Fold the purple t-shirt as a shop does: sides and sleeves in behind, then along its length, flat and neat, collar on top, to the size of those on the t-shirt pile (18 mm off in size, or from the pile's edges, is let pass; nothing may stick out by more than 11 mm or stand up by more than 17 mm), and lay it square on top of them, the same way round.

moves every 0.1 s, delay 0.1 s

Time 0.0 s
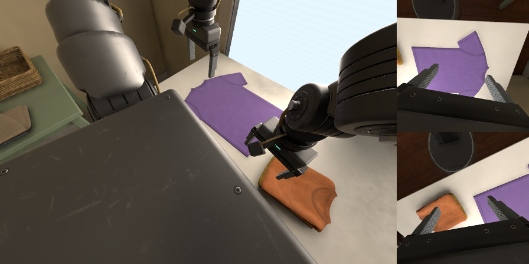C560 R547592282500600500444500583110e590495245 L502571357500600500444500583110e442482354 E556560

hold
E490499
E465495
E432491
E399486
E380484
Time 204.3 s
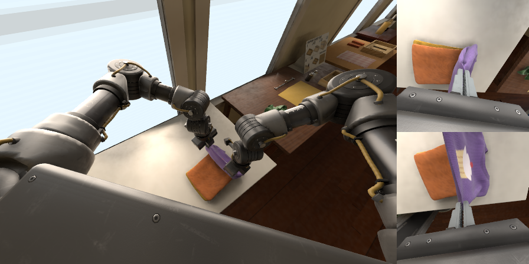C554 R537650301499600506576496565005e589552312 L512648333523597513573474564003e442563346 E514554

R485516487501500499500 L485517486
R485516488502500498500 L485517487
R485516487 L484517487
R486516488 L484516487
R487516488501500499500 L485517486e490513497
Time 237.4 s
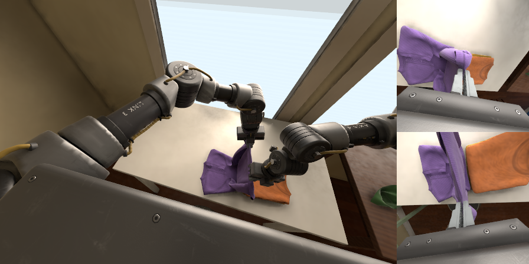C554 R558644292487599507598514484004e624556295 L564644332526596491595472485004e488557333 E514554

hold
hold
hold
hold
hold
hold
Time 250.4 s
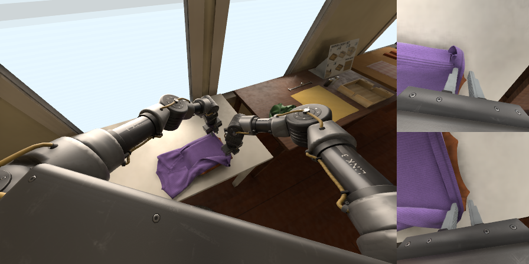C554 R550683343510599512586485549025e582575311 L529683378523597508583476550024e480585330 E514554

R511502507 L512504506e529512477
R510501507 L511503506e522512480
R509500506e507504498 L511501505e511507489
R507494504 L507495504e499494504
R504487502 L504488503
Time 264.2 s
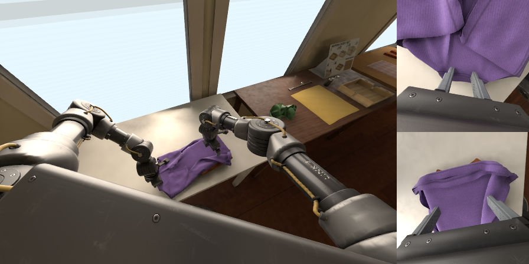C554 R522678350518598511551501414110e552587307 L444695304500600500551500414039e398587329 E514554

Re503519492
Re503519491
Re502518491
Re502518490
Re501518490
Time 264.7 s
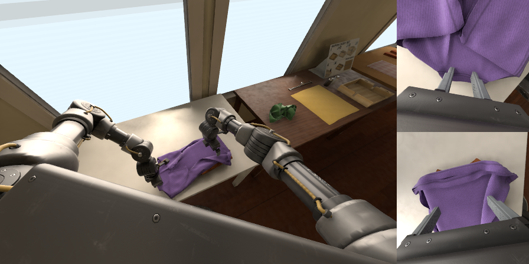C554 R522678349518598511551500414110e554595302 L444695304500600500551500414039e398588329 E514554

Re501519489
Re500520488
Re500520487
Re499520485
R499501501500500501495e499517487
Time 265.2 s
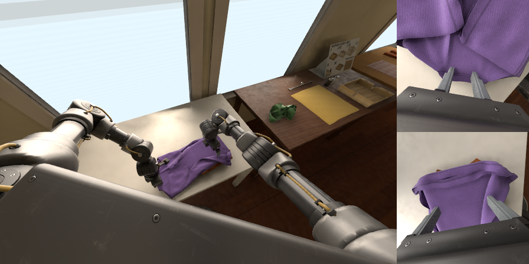C554 R522678349518598511551500414110e554604297 L444695304500600500551500414039e398587329 E514554

R500504504498500503500e500508494
R501506508497500505495
R502507510496500506495
R502507510496500507500
R503507508497500506495
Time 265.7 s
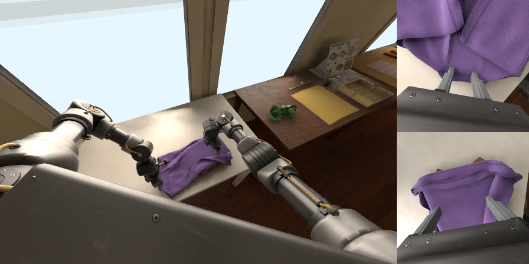C554 R523680352511599506551499414105e554604297 L444695304500600500551500414039e398587329 E514554

R504507506497500506495
R506507505498500505500
R507506506498500504495
R509505506498500503500
R510502507499500502494
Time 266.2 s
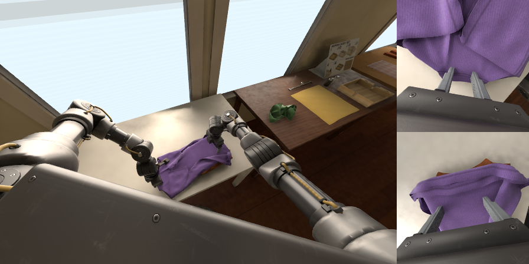C554 R525683355503600502551500414091e556601300 L444695304500600500551500414039e398587329 E514554

R512501508
R514500508
R516500509
R517500509
R516500510
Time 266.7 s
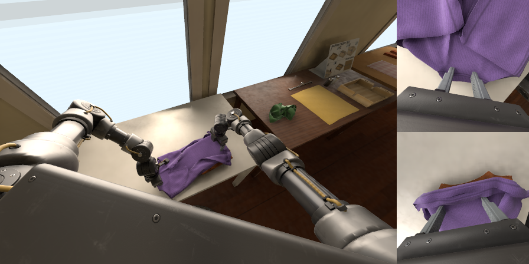C554 R532684359502600501551500414085e558598302 L444695304500600500551500414039e398587329 E514554

R516500510
R515500509e502494504
R516500509500500499500e503495503
R515500509e503495503
R515501510501500499500e503497502
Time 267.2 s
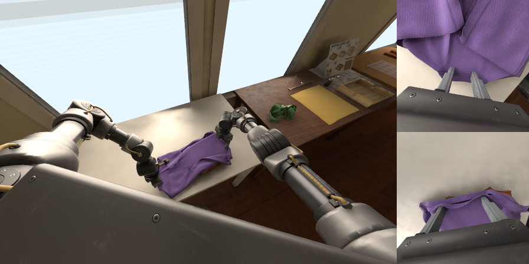C554 R539684363502600501551500414085e560594304 L444695304500600500551500414039e398588329 E514554

R515501509501500498500e504500500
R515500509502500497500e505502499
R515500509502500496500e505503498
R514501509502500496500e504504498
R511500507502500496500e504506497
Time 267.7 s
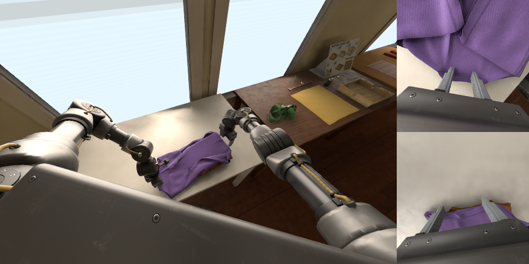C554 R546684367506600503551499414085e561595304 L444695304500600500551500414039e398588329 E514554

R508498505502500497500e505507496
R505492503502500497500e507506496
R503486502502500497500
R501479502
R500478501501500498500
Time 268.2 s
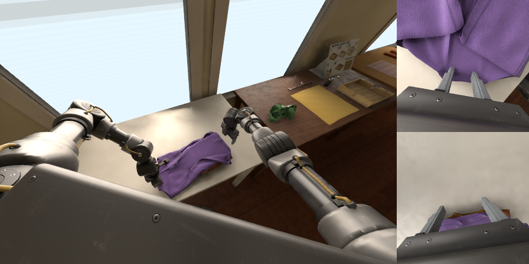C554 R549681369511599506551500414085e565597302 L444695304500600500551500414039e398588329 E514554

R500484501
hold
hold
hold
hold
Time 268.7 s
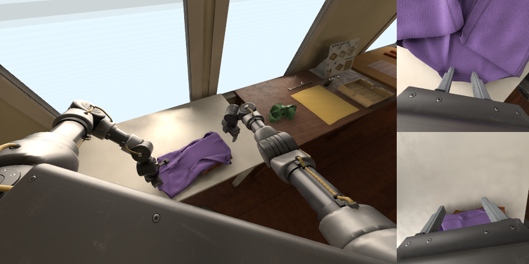C554 R549676369512599507551500414085e566597302 L444695304500600500551500414039e398588329 E514554

Re500496503
Re499489506
Re497484509
R499499500500500500495e495482510
R499499498500498500500e497488507
R499498495499496500495 L498503499e497504496
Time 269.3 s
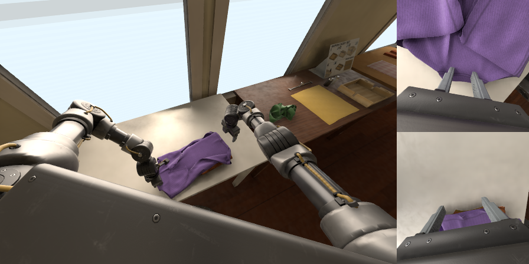C554 R549675369512599507551500414085e564591305 L444695304500600500551500414039e398587329 E514554

R500497493499493500495 L498503498e495505494
R499497491498491500500 L497503498e494506493
R499497489499490500495 Le495506494
R499497488498489500500 L497503498
R499497488498489500495 L497503498
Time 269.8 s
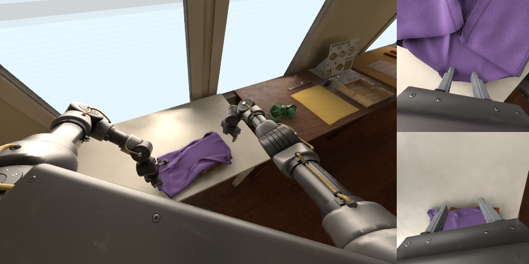C554 R549674365511599507561499421071e568594304 L444695303500600500551500414039e396589326 E514554

R498496488498488501500 L496503498
R498496486498487501495
R498496486498486500500 L496503498
R497497487498487500495 L497503497
R497498490498488500500e508494502
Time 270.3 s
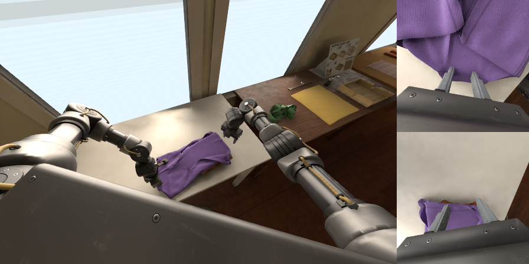C554 R548672359510599506576497436056e572597302 L443695303500600500551500414039e395589326 E514554

R496497492499489501495e513481509 L497503497
R499497489498489500500e516475511 L497503498
R500499484497488500494e517483507 L496503497
R499500483497485500500e515492502 L496503497500500501500
R498500484497482501500e515495500
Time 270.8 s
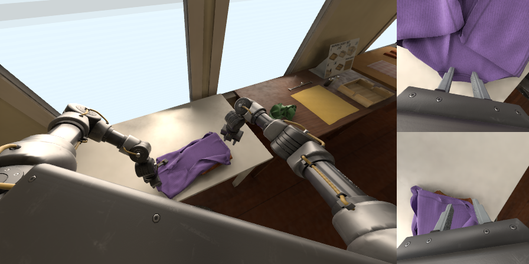C554 R547672354508600505587495452045e579591305 L443695303500600500551500414039e394589326 E514554

R497499484498481501500e515494500 L496503498
R498500484498480501500e515493500 L496503498
R497500483498480501500e514493500 L496503497
R497500484498480501500e513492501 L496503497
R496500484498480501500e512490502 L496503497
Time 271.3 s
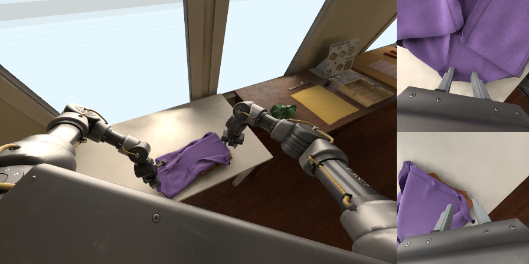C554 R546672346505600505598496481045e586588305 L442695302500600500551500414039e394589325 E514554

R497500485498480501500e511489502
R497499486498480501500e509488502 L496503498
R498500486498481501500e508487503 L496503498
R498500486498482501500e508486503 L496503498
R497501487498483501500e506485504 L496503498
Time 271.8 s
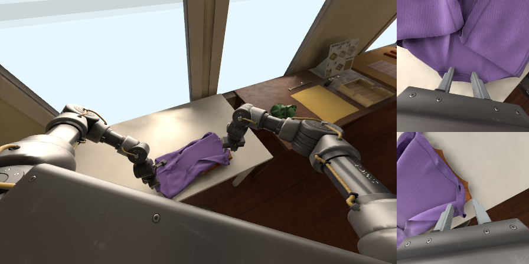C554 R545672339503600503599497514045e590582306 L441695302500600500551500414039e393589325 E514554

R497500488498483501500e504486504 L496503498
R497501488498484501500e503486504
R497500489498485501500e502488503 L497503498
R497501490499487501500e502492502 L497503498
R497500491499488501500 L497503498
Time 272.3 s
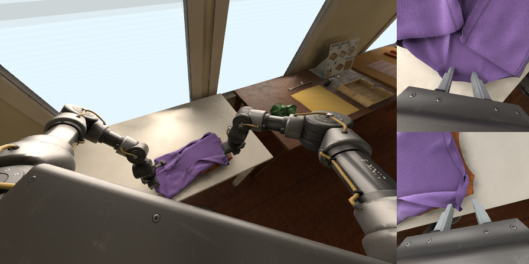C554 R544672333501600501592499539045e591576307 L440695301500600500551500414039e392589324 E514554

R499501491499489501500
R499500494499492501500
R499501497500496500500
R499500499
hold
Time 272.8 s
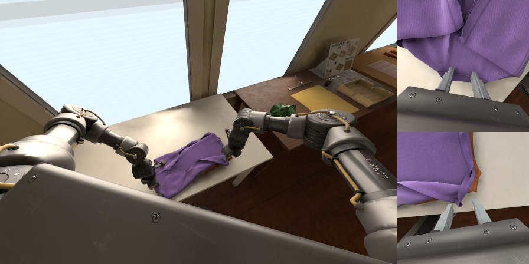C554 R543672330500600500586500551045e592576307 L440695301500600500551500414039e392589324 E514554

hold
R500504496 L498503499
R499510492
R499516489499500500500
R498519490
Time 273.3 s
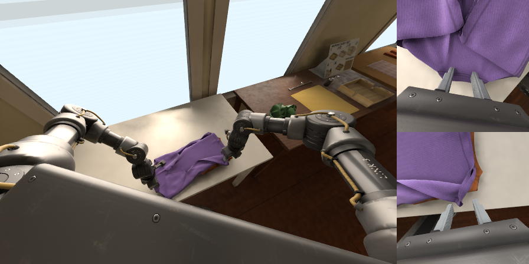C554 R543674328500600500586500551045e592578307 L440695301500600500551500414039e392589324 E514554

R498520492
R498521494
R499520497
R500518499
R499511499
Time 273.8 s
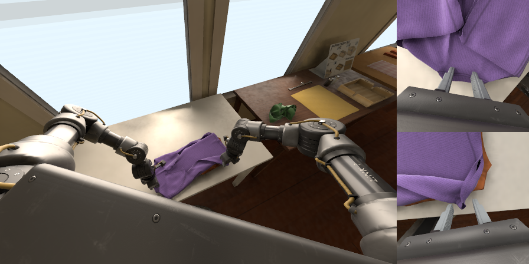C554 R543684325500600499586500551045e591584305 L440695301500600500551500414039e392589324 E514554

R499505500
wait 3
R500500500500500500495
hold
R500500500500500500495
hold
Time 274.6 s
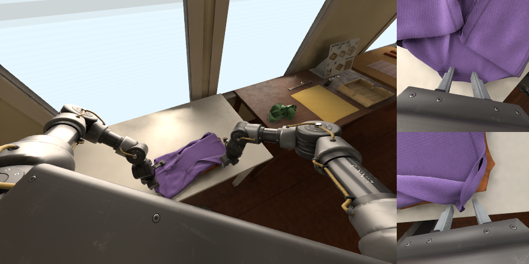C554 R543686325500600500586500551045e590585304 L440695301500600500551500414039e392589324 E514554

hold
R499500500500500500495
hold
R500500500500500500495
hold
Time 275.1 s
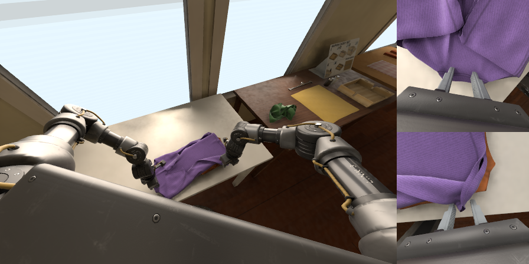C554 R543686325500600500586500551030e590585304 L440695301500600500551500414039e392589324 E514554

R500500500500500500495
hold
R499499500500500500495
hold
R499500500500500500495
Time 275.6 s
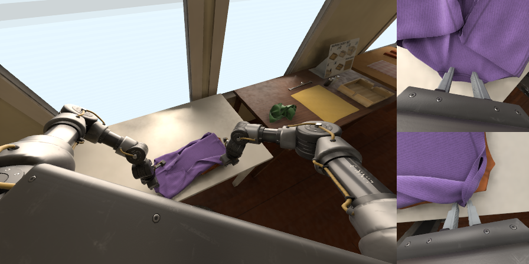C554 R543686325500600500586500551020e591585304 L440695301500600500551500414039e392589324 E514554

R500500500
R500500500500500500495
hold
R500500500500500500497
hold
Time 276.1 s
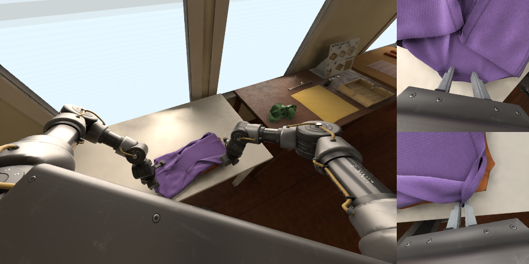C554 R543686325500600500586500551005e591585304 L440695301500600500551500414039e392589324 E514554

R499500500500500500497
hold
hold
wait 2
R505496500500502499504
R511491500500503499500
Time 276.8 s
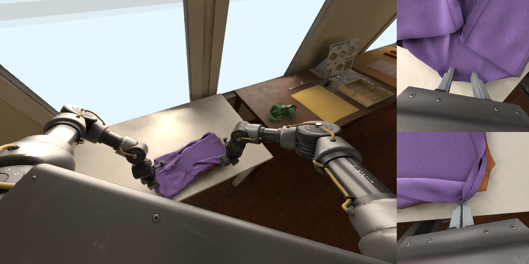C554 R543686325500600500586500550003e591585304 L440695301500600500551500414039e392589324 E514554

R516487500500505500500
R518486500500506500500
R518488501500508500500
R518490503500510499500
R517492504500512500500
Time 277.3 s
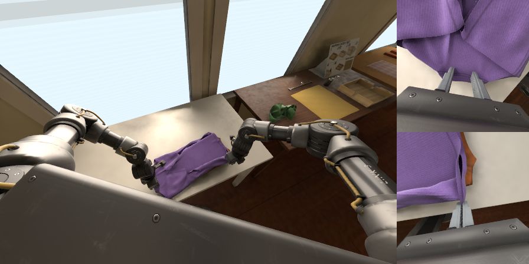C554 R551680326500600500591500541003e599581303 L440695301500600500551500414039e392589324 E514554

R516493504500513500500
R514494503500512500500
R511495503500511499500
R509497503500510499500
R507499503500508500500
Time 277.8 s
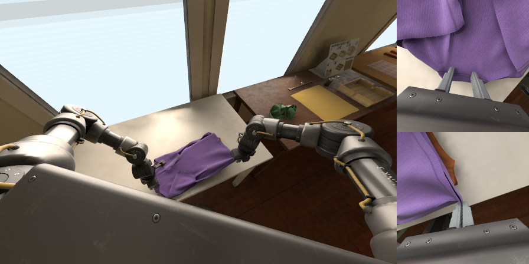C554 R557677327501600500597499523003e604580301 L440695301500600500551500414039e392589324 E514554

R505500502500505500500
hold
hold
hold
hold
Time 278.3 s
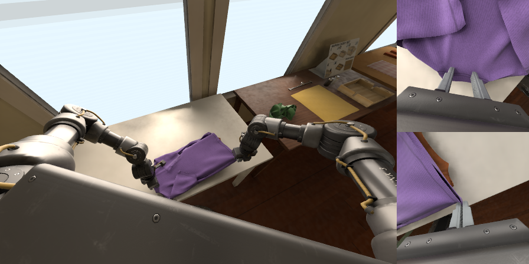C554 R559677328500600500598500518003e605580301 L440695301500600500551500414039e392589324 E514554

hold
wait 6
R499499500500501500500
R498498500500504500500
R497496501500507500500
R497496502500509500500
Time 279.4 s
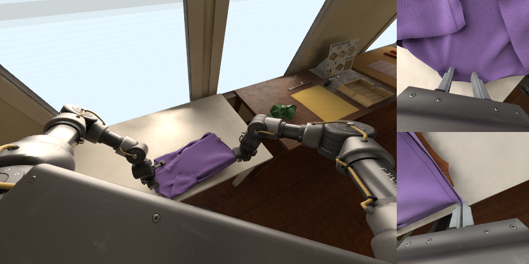C554 R558677328500600500599500516003e605580301 L440695301500600500551500414039e392589324 E514554

R497495502500511500500
R496495502500512500500
R496494502500513500500
R495494503500513500500
R496494503500514500500
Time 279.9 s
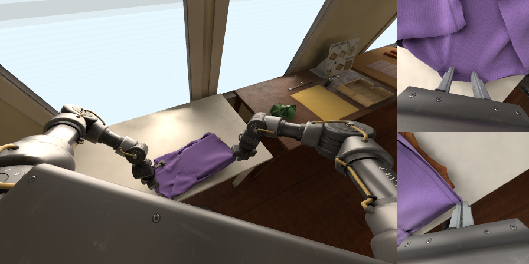C554 R557674329500600500600500497003e604580301 L440695301500600500551500414039e392589324 E514554

R496494503500515500500
R496494504500516500500e497493504
R495495504500517500500e494489507
R495496505500517499500
R495497504500518499500
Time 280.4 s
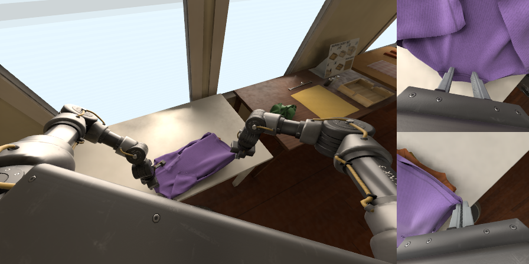C554 R555672330500600500596500472003e602577303 L440695301500600500551500414039e392589324 E514554

R494497505500518500500
R495498505500519500500e495498503
R495500506501519500500e493494505
R495500506501520500500e493494505
R494500506500520500500e494500502 L498503499
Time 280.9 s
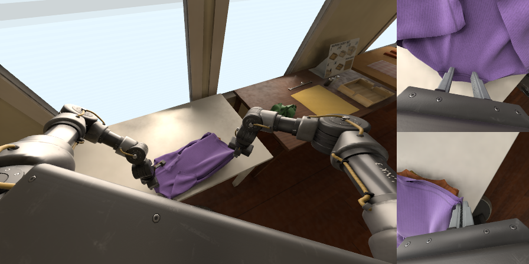C554 R552671333500600500583500445003e599576305 L440695301500600500551500414039e392589324 E514554

R495500507500520500500
R495500507500520500500
R495500508500521500500
R495500507500521500500e492500503
R495500508500521500500e491494505
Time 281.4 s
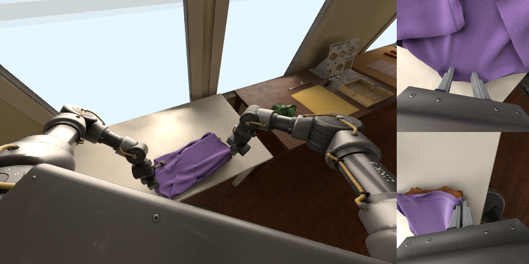C554 R550671336500600500560500420003e596578305 L440695301500600500551500414039e392589324 E514554

R495499508500521500500
R495499508500520500500
R495500507500520500500
R496501507500520500500
R496501507500520500500
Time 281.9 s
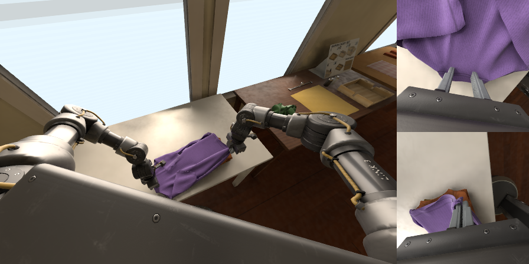C554 R548671339500600500531500405003e592578307 L440695301500600500551500414039e392589324 E514554

R496501507500519500500
R496503506500518499500
R496504506500518499500
R496505506501518500500
R497505506501517500500
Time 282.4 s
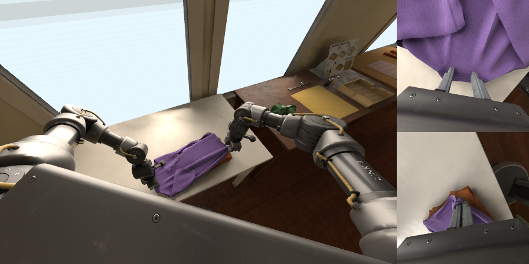C554 R546673342500600500501500400003e588581307 L440695301500600500551500414039e392589324 E514554

R497505505500516500500
R496506505500515500500
R496506505500515500500
R497506505500514500500
R498505505500514500500
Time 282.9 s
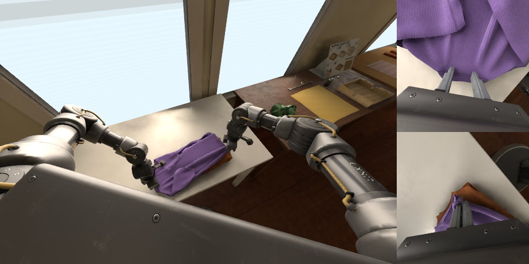C554 R544675345500600500475500403003e585584307 L440695301500600500551500414039e392589324 E514554

R498505504500512500500
R498505504501512500500
R498505504501510500500
R498505503500509500500
R498503502500506500500
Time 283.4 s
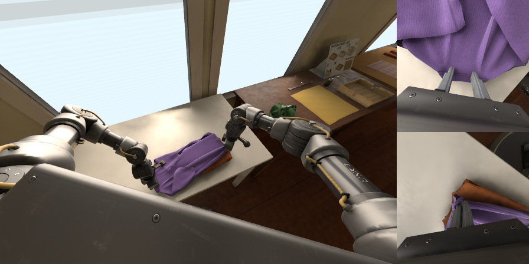C554 R544678346500600501457500410003e582586306 L440695301500600500551500414039e392589324 E514554

hold
hold
hold
R500498499499498502500
R500496497498495504500
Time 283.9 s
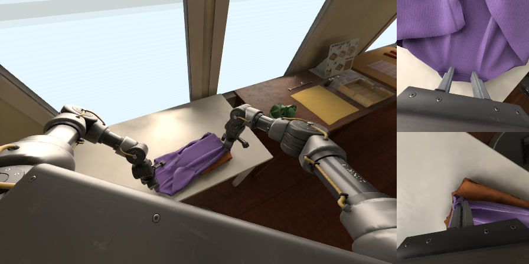C554 R543678347499600500454500411003e582586306 L440695301500600500551500414039e392589324 E514554

R500493495498492506500
R500493494497490508500
R500492494497489509500
R500491494496488510500
R500490493496488511500
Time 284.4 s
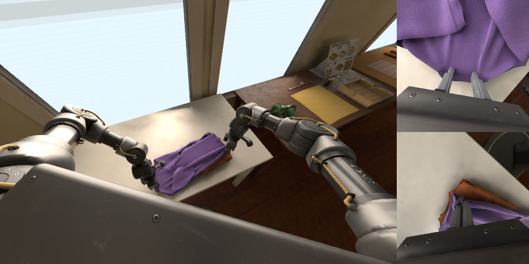C554 R543675344487599495470491405003e589585305 L440695301500600500551500414039e392589324 E514554

R500491492496487511500
R501491492496486512500e512493500
R501491492496486512500e510489502
R502491492497485513500e512488501
R502492491499485513500e513492500
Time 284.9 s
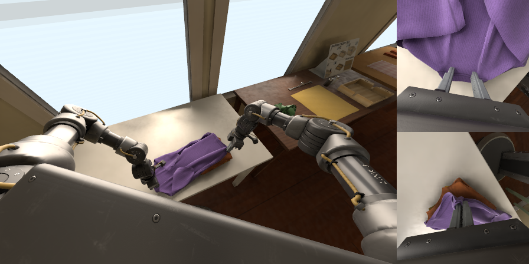C554 R544670340471594484494482402003e594581305 L440695301500600500551500414039e392589324 E514554

R503492492500485513500
R503492492501486514500
R503492492502486514500
R504493492502486513500
R504494493501487512500
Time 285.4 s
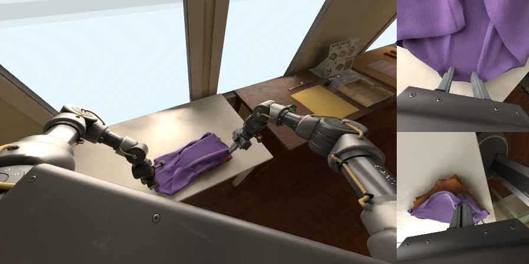C554 R545667336456587477521485403003e601580303 L440695301500600500551500414039e392589324 E514554

R504494494501488511500
R504495494501489511500
R504495494501489510500
R504496495501491509500
R502496497501492507500
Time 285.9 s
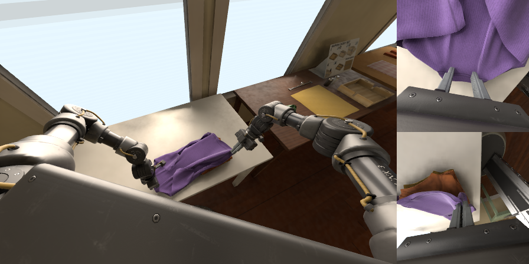C554 R547664334446579469540492409003e602579303 L440695301500600500551500414039e392589324 E514554

R502498498501495504500
R500499499500498502500
hold
hold
hold
